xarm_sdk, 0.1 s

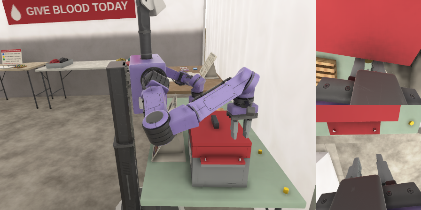R 360 -460 317, 0 0 -100, 100 -1 0, 36. L 329 11 192, 0 0 -100, -98 18 0, 19. Base. Camera -1 -1137 724, 8 93 -36, 99 -10 -5
right.set_servo_cartesian([360.0, -460.5, 317.2, 179.9, 0.0, 89.4])
right.set_gripper_position(323)
left.set_servo_cartesian([329.0, 10.9, 192.2, -179.9, 0.2, -100.4])
left.set_gripper_position(168)
base.move(0.0, 0.0, 0.0)

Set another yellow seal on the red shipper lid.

right.set_servo_cartesian([360.0, -460.5, 317.1, 179.8, -0.1, 89.3])
left.set_servo_cartesian([329.1, 10.7, 186.1, -179.9, 0.2, -100.4])
left.set_gripper_position(0)
